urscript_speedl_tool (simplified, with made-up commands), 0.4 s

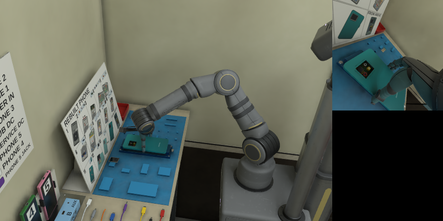R -56 887 1056, 2 100 -1, 16 1 99, 80, tips 12 -7 104, 18 84 105, 3 86 106. Base. Camera 928, 2 57 82, 100 -3 0

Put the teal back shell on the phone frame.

speedl(in_tool([0.000, 0.001, 0.005, 0.00, 0.00, 0.00]), a=5)
rq_move(50)
set_thumb([0.001, -0.018, -0.004])
set_index([0.003, 0.014, -0.001])
set_middle([0.000, 0.000, 0.000])
set_base([0.000, 0.000, 0.000])
